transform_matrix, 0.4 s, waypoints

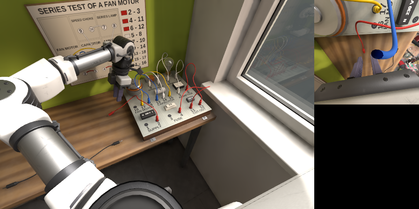R 743 -23 113, -10 31 -94, -96 -26 1, 24. Base. Camera 244 -28 567, 63 -24 -74, -35 -94 0
matrix: 0.245 -0.965 -0.096 0.743 -0.912 -0.263 0.314 -0.023 -0.328 0.011 -0.945 0.113; gripper: 0.024
base: 0.000 0.000 0.000

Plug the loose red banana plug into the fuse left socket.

matrix: 0.129 -0.990 -0.061 0.750 -0.903 -0.142 0.406 -0.013 -0.410 0.003 -0.912 0.076
